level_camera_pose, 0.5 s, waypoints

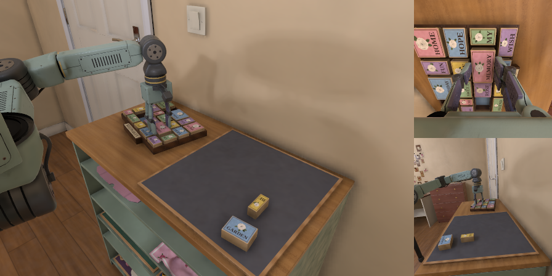R -155 443 782, 0 100 0, -83 0 -56, 45. Base. Camera 494, 0 53 84, 100 0 0
R461611445500600500417500444045 B500500500

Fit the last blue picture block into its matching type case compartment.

R461610445500600500417500444060 B499500500
